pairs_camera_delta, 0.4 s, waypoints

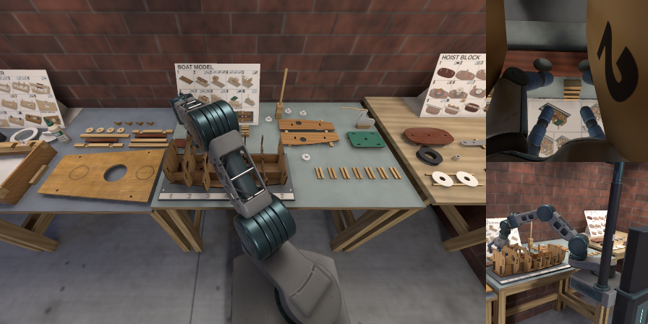R -200 -144 929, -1 19 98, -73 -68 12, 70, tips 0 -42 158, 46 0 158, 0 47 157, -47 0 158. Base. Head 0 52. Camera 664, 0 -62 -78

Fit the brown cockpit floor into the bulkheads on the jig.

position x=+5 y=+15 z=+16 rotation rx=+1.2 ry=+0.7 rz=+1.4 grip=+6 thumb thumb_x=+0 thumb_y=-6 thumb_z=+0 index index_x=+0 index_y=+0 index_z=+0 middle middle_x=+0 middle_y=+0 middle_z=+0 ring ring_x=+0 ring_y=+0 ring_z=-1 | base forward=+0 left=+0 turn_left=-0.1
